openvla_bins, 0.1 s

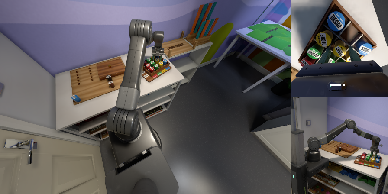R 114 -369 970, 1 51 86, 99 10 -7, 58. Base. Camera 720, 0 -51 -86

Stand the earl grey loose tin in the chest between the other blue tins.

124 126 120 128 128 128 135 128 128 128
